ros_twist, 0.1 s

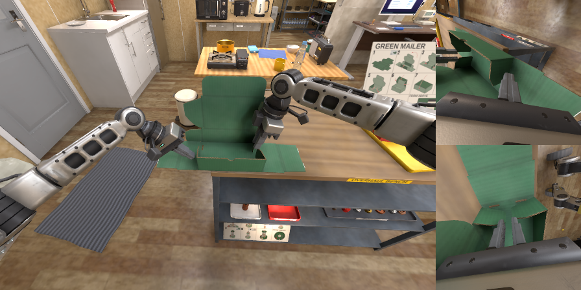R 515 -132 908, 1 19 -98, -100 2 -1, 15. L 486 88 882, 8 -64 -76, 1 76 -64, 0. Base. Head 0 46. Camera 120 0 1302, 70 -1 -72, -1 -100 0

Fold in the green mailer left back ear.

right_twist: {linear: {x: 0.000, y: 0.000, z: 0.000}, angular: {x: 0.00, y: 0.00, z: 0.00}}
right_gripper: {position: 0.017}
left_twist: {linear: {x: 0.147, y: 0.138, z: 0.008}, angular: {x: 0.04, y: -0.19, z: 0.13}}
left_gripper: {position: 0.000}
cmd_vel: {linear: {x: 0.000, y: 0.000}, angular: {z: 0.00}}
head: {pan: 0.00, tilt: 0.00}
